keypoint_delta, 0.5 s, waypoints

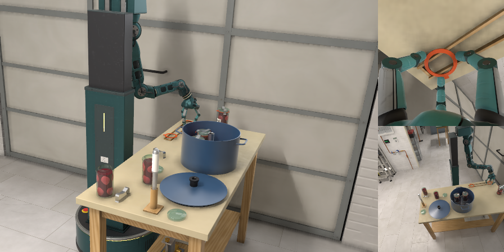R 46 775 2284, 0 100 0, -100 0 -7, 66, tips 0 -42 152, 36 21 152, -35 20 153. Base. Camera 793, 2 33 94, 100 -7 0

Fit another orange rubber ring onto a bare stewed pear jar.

R496484501495499499506499500t500503500i498499500m502499500 B500500500
